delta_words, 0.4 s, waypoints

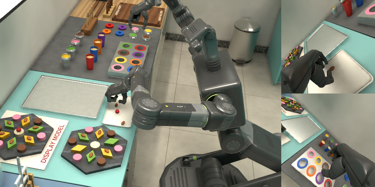R 49 873 1747, 1 100 0, -100 1 -1, 32, tips 15 14 124, 15 79 126, 6 44 74, -10 40 66, -21 39 59. L -33 1114 1415, 1 100 0, 96 -1 -28, 11, tips 17 -28 107, 17 -65 108, 7 -43 74, -10 -40 66, -21 -39 59. Base. Camera 1139, 4 60 80, 100 -7 0

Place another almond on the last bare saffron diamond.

R right 0 close 1t500500500i500500500m500500500r500500500l499500500 L left 1 down 26 tipaway 0 close 7t500496500i501508500m500500500r500500500l500500500 B500500500
